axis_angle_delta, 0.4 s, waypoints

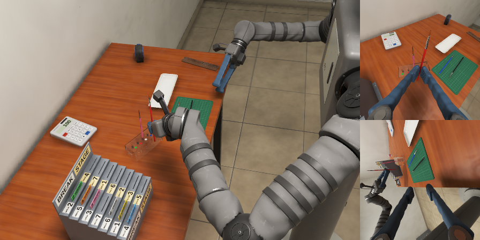R 435 -227 71, 28 82 -50, -16 -47 -86, 36. L 594 89 129, 58 -52 -63, -72 -69 -10, 3. Camera 261 891 960, 21 -70 -68, -97 -24 -5

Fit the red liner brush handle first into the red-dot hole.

right position: 0.0 0.0 0.0; rotation: -0.92 0.38 0.08 0.1
left position: 4.8 1.7 0.0; rotation: -0.84 -0.42 0.36 17.2; gripper: 0.0
